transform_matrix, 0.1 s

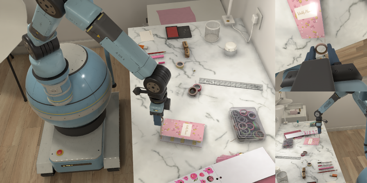R 581 522 128, -1 0 -100, 96 -27 -1, 39. Camera 1386 479 1146, -69 -3 -73, 4 100 -8
matrix: 0.275 0.961 -0.006 0.581 0.961 -0.275 -0.004 0.522 -0.005 -0.005 -1.000 0.128; gripper: 0.039

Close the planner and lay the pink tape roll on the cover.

matrix: 0.275 0.961 -0.002 0.592 0.961 -0.275 -0.001 0.523 -0.002 -0.001 -1.000 0.100; gripper: 0.035
